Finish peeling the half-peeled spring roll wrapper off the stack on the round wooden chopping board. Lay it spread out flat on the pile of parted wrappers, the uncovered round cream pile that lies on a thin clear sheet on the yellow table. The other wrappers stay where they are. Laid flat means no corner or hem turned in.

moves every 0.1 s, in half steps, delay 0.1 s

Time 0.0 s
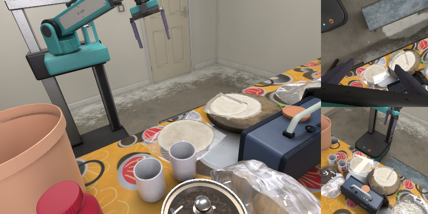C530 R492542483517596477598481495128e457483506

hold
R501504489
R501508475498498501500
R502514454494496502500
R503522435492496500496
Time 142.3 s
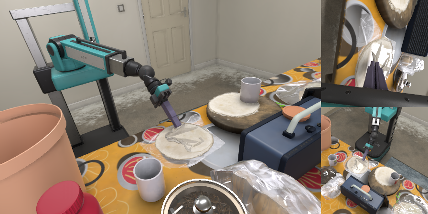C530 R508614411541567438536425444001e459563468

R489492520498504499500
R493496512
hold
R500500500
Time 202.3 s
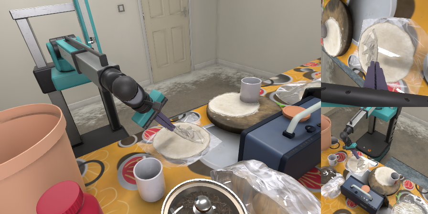C530 R502607401543584532432554450002e456549398

R521454507484506523500
R522454506484506523500
R525456508485504521500
R523456508486504518500
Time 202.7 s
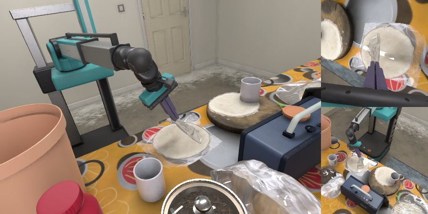C530 R506597402530593521423536448002e467534406

R522460506490504515500
R520466505493502510500
R511480503495500505500
hold
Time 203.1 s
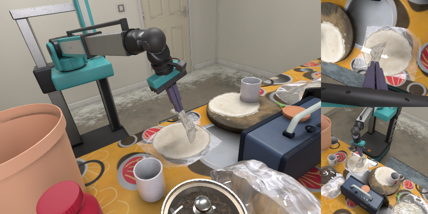C530 R510590404521597514419525447002e478525412

R500500500
hold
hold
hold
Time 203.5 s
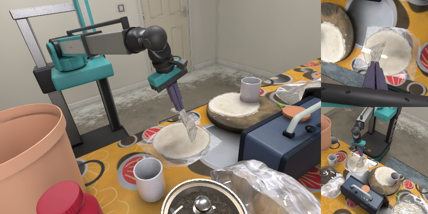C530 R511589404520597513419524447002e479524412

hold
hold
hold
hold
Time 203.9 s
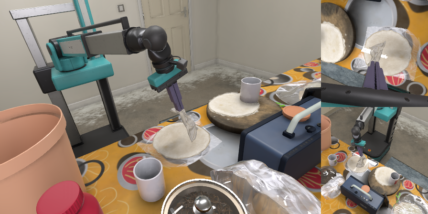C530 R511589404521597513419524447002e479524412

hold
hold
hold
hold
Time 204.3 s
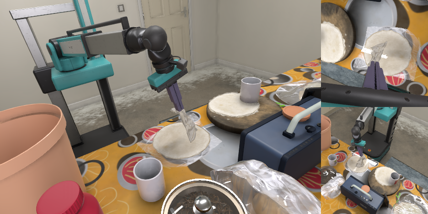C530 R511589404521597513419524447002e479524412

hold
hold
hold
hold
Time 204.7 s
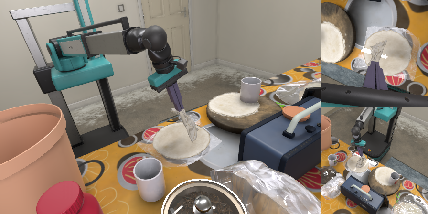C530 R511589404521597513419524447002e479524412

hold
hold
hold
hold
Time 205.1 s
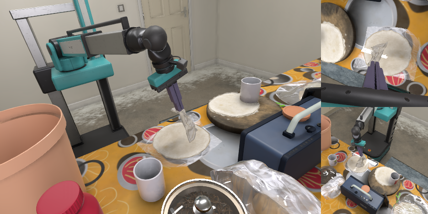C530 R511589404521597513419524447002e479524412

hold
hold
hold
hold
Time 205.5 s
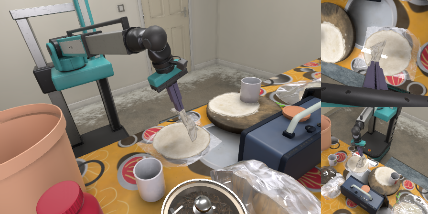C530 R511589404521597513419524447002e479524412

R493492498
R486484494501502502500
R471480487500508500500
R462482482500516500500
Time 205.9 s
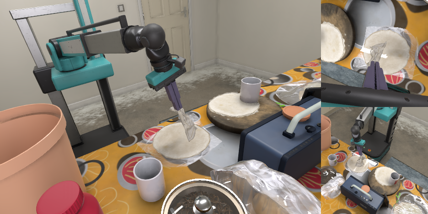C530 R509587403520597513418524448002e478522412

R452484478500522500500
R450488477501528502500
R447492475501534502500
R445496476498536501500
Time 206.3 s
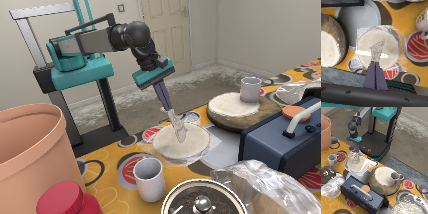C530 R499584398522597510410524463001e468520410

R445498476498538501500
R446500478500538500500
R445502476500538500500
R445504476500538500500
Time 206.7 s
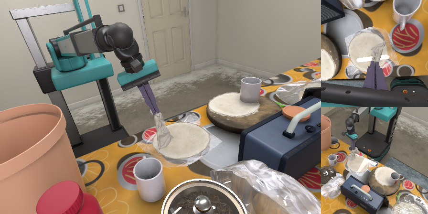C530 R487584393524597503404524489001e457519411

R445506476500536500500
R445510476500534500500
R448512477500530500500
R448516479501526502500
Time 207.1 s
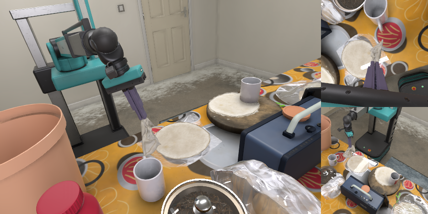C530 R476586388524597497404525513001e446520411

R451520481499518502500
R453524480
R463526486500502500500
R475530492
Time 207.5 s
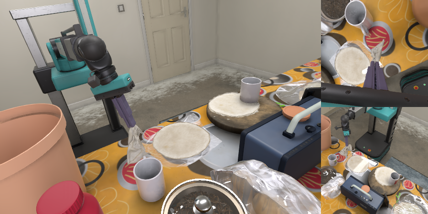C530 R466590384523597494406524523001e438524410

R482536497499502498500
R485542500498502494500
R482544503497502490500
R481546505497504488500
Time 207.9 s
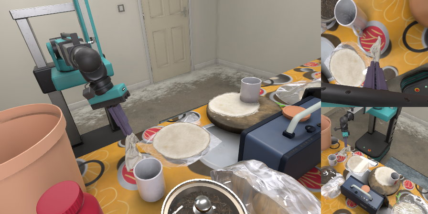C530 R462598384526596493407527524001e432531410

R477544506496504487500
R475544507496502485500
R471542508496502485500
R469542509496504487500
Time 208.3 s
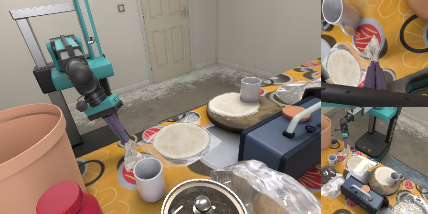C530 R457607385535593490410537525001e423541414

R469538509497504488500
R467536509497502488500
R469530509497502490500
R475524507498502494500
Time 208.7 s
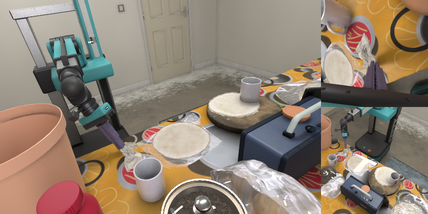C530 R451615387543589487414545526002e412550419

R487514506
R494506502
R498500501500500500500
hold
hold
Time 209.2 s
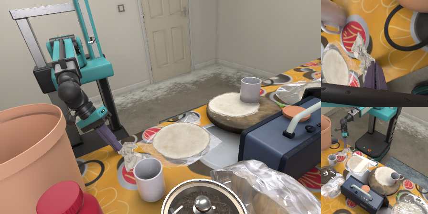C530 R448618388545588486416547526002e407553421

R505498496500500500512
R507494496
R500492500
R489490505
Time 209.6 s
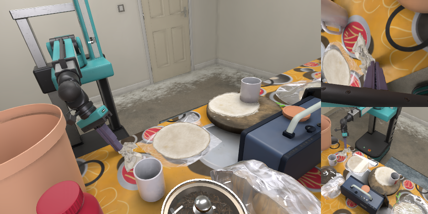C530 R449617388545588486415547526002e408553420

R485480504
R490470503501500502505
R499468498503502510500
R511470495505502517519
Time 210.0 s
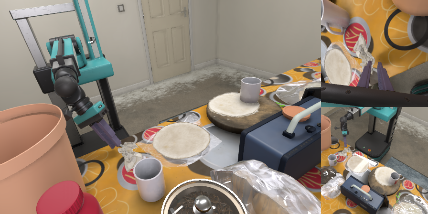C530 R447612389544589486415546526019e406549421

R519476493509502524500
R524482491510502528522
R526490489511502532500
R528494488512502534511
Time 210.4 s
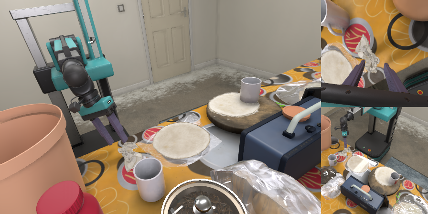C530 R451608387527596491409528530060e418541416

R528500490511502532500
R528504490508502529500
R525508493506502521500
R519508495504502515500
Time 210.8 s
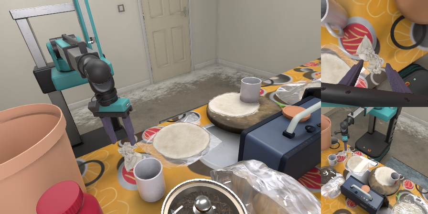C530 R456608385505600498406505532070e438538408

R510506497
hold
hold
hold
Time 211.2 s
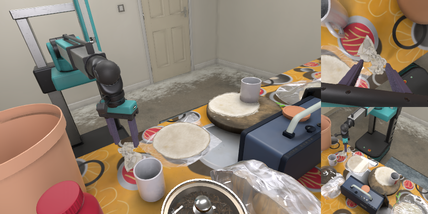C530 R458609384500600500406500533070e444539405

hold
R501514498
R501528496500498500497
R501534496
R499532496
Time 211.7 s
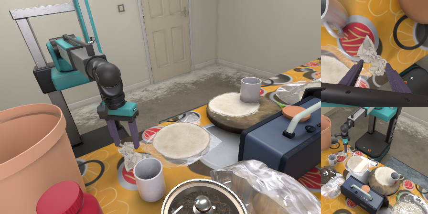C530 R458612384500600499406500533070e444542405

R499530498
R499526498
R500516500
hold
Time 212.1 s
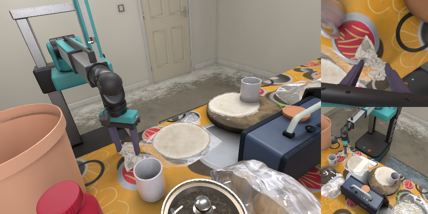C530 R458618383500600500405500532067e444547404

hold
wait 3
R500504500
R500510500
R500512500
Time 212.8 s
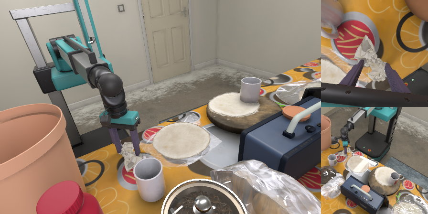C530 R458619383500600500405500532067e444548405

R501514498500500500497
R501516498500500500496
R501516498499500498509
R501518498499500498510
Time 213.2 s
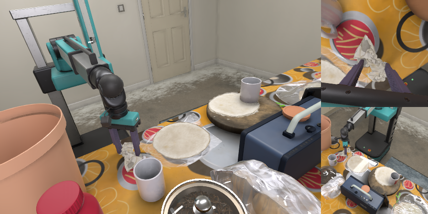C530 R458620384499600500405499532067e445548404

R501518498499500496509
hold
hold
hold
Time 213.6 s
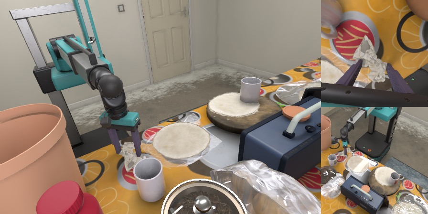C530 R458620383499600500405499532076e444549404

R502518499
R502520499500500500512
hold
R502522499
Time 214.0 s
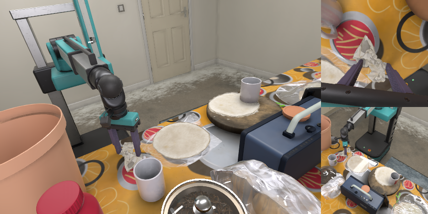C530 R458620383500600500405500532072e445549404

hold
hold
hold
R500522500500500500506
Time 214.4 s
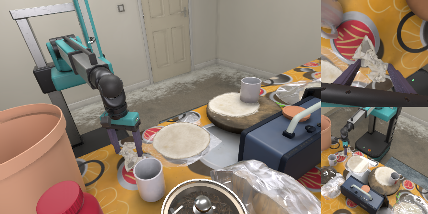C530 R458620383500600499405500532084e445549404

hold
hold
hold
R500522500502500499507
hold
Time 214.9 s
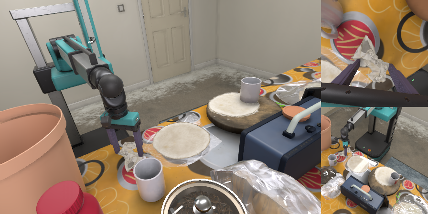C530 R458620383500600499405500532089e445549404

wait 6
R498524501
R498526501
R500528500500500500505
R500530500
hold
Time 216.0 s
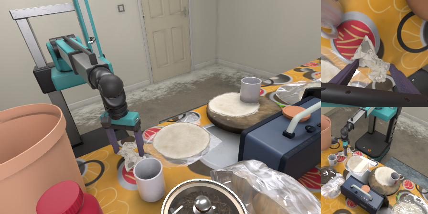C530 R458620383500600499405500532096e445549404

R500532500
hold
hold
R500532500502500499506
hold
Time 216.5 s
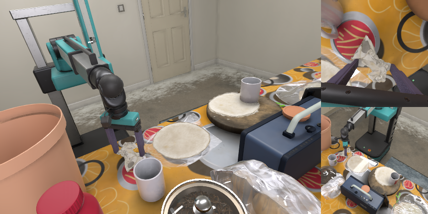C530 R458620383500600499405500532105e445549404

hold
hold
R500532500502500499506
hold
hold
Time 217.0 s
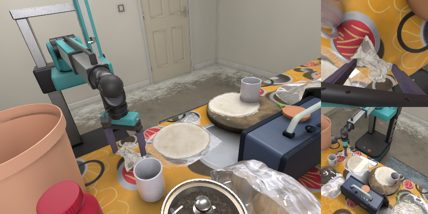C530 R458620383500600499405500532110e445549404

R502532499500500500500
R502532499500500500506
hold
hold
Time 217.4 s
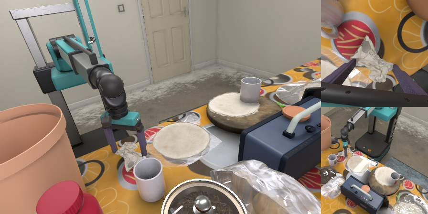C530 R459620383500600499405500532115e445549404

hold
R500532500502500499506
R502532499
hold
hold
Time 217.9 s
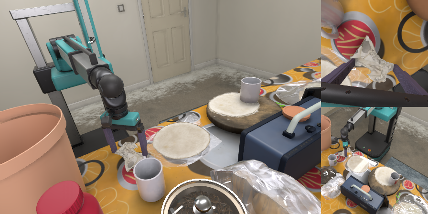C530 R459620383500600499405500532120e445549404

R502532499500500500506
hold
hold
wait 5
R501504498
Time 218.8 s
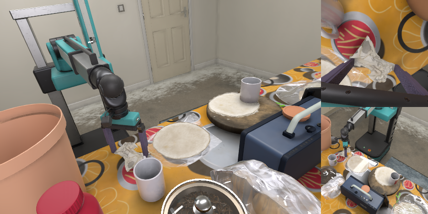C530 R459620383500600499405500532126e445549404

R502502499502500499500
R500484500
R499462502502500499500
R500448500
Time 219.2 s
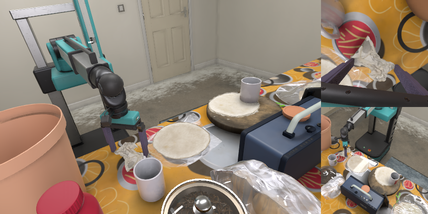C530 R459617383500600500405500532126e445547404

R500446500
R500452500
R499462498
R499480498
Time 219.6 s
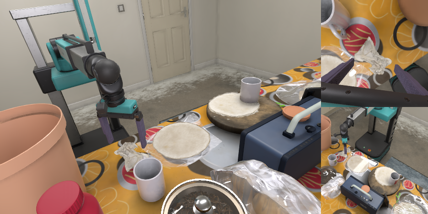C530 R459607383500600500405500532126e445538404

hold
hold
hold
hold
R490510503500500500460
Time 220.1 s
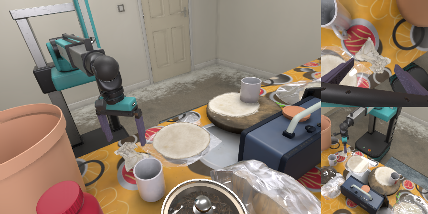C530 R459605383500600501405500532126e445536403

R478520504500502500460
R474528505500502500460
R479530506500502500460
R487530504500502500460
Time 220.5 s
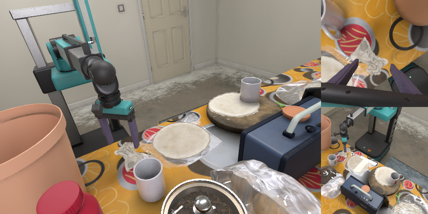C530 R455609384500600501406500533088e442539404

R494530502
R500528500
R502528499
R500526500
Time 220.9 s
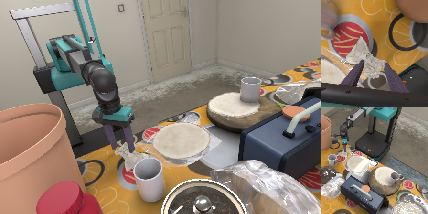C530 R454615384500600501406500534059e440544405

R500522500
hold
R500504500500500500497
hold
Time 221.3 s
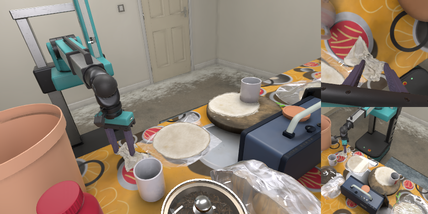C530 R454619384500600501406500534059e440548405

hold
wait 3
R500504500
R500508500
R500514500
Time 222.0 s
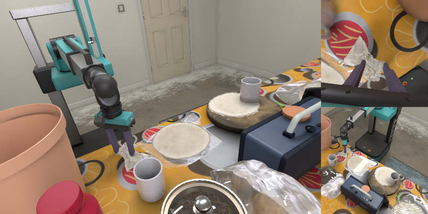C530 R454619384500600501406500534056e440548405

R500516500
R499520498
R499524498
R498526499502498501508
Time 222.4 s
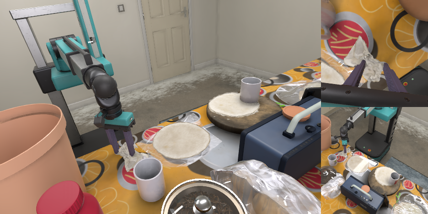C530 R454620384501600500406501534056e440548405

R495526497
R493528496501498502515
R488528495
R486528494501498502522
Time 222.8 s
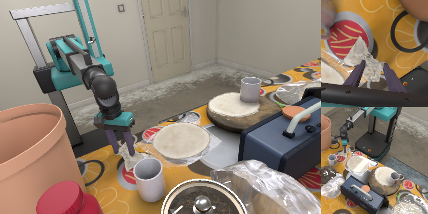C530 R454620384501600500406501533056e440549405

R490528493
R490528493501500502507
R487530491501500502500
R487530491501500502508
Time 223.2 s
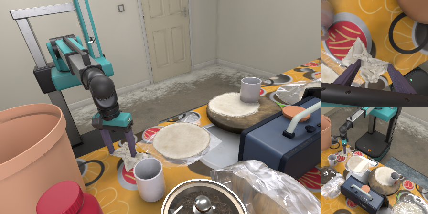C530 R452620383501600501405501532084e438549404

R487528491
R489530491501500502507
R487530491
R487530491501500502508
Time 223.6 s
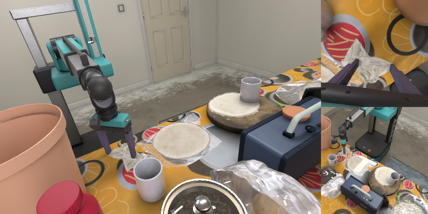C530 R450620383501600501405501532098e437549403

R487528491
R490530493
hold
hold
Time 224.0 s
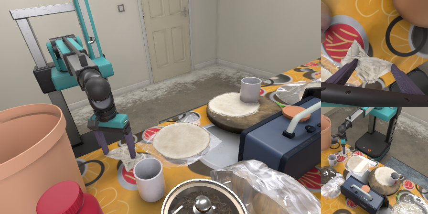C530 R449620382501600501405501531105e436549402

hold
R496504495
R494500493499500502500
R495482495
R496460499
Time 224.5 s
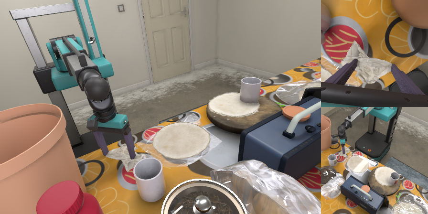C530 R449619381500600501405500531106e436548402

R500448500
R500448500499500502500
R500452500
R500462500
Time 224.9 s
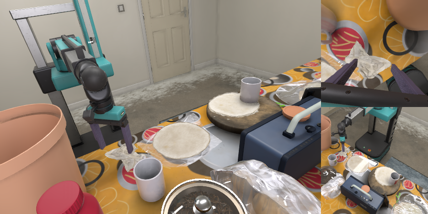C530 R448610381499600500405499531106e436540403

R500480500
hold
hold
hold
